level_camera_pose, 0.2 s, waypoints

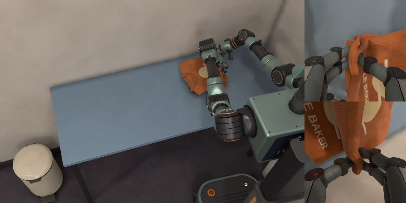R 350 1494 1293, -65 75 8, -75 -62 -23, 1, tips 0 -7 142, 12 11 145, -12 11 145. L 384 1492 1172, 42 91 0, -87 41 -27, 2, tips 0 9 142, 12 -10 145, -12 -10 145. Base. Camera 1616, 1 84 55, 100 -1 0
R587873573435575508425438477001t500500500i500500500m500500500 L596873543542591500413541473002t500500500i500500500m500500500 B500500500

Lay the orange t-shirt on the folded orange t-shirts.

R590876575434575509425437477000t500514493i500485494m500484493 L598876543542591500413540473000t500484492i500515493m500515493 B500501500
